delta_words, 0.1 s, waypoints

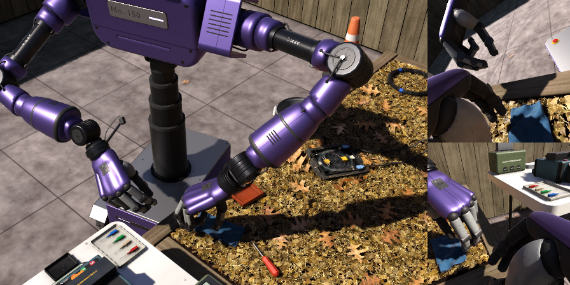R -250 1412 1397, 61 79 9, 14 0 -99, 27, tips 26 55 218, 42 108 220, 11 109 220, -17 70 116, -37 68 104. L -43 1462 1309, 1 100 -7, 99 -2 -12, 69, tips 26 -34 218, 42 -129 219, 11 -129 219, -17 -70 116, -37 -69 104. Camera 2066, 0 63 77, 100 0 0

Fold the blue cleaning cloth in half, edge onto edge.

R right 0 cw 1 open 1t500499500r500501499l501500500 L right 6 up 8 away 3 tipaway 1 cw 2 open 1t500499500i500498501m500500500r500500500l500500500
